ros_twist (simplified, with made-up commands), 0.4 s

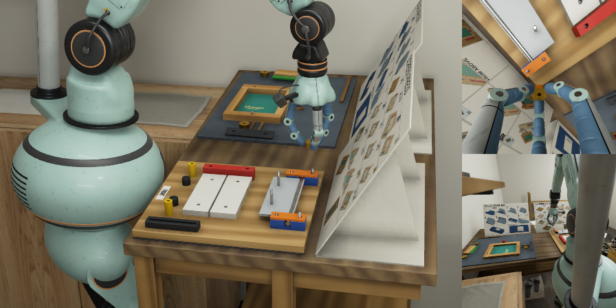R 303 -330 105, 1 0 -100, 35 94 1, 20, tips 0 -17 146, 16 10 146, -16 9 146. Base. Camera -561 -1524 766, 44 79 -42, 86 -50 -3

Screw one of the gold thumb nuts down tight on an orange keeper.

twist: {linear: {x: -0.037, y: -0.060, z: -0.058}, angular: {x: 0.00, y: 0.01, z: -0.23}}
gripper: {position: 0.005}
thumb: {thumb_x: 0.000, thumb_y: 0.000, thumb_z: 0.000}
index: {index_x: 0.000, index_y: 0.000, index_z: 0.000}
middle: {middle_x: 0.000, middle_y: 0.000, middle_z: 0.000}
cmd_vel: {linear: {x: 0.000, y: 0.000}, angular: {z: 0.000}}
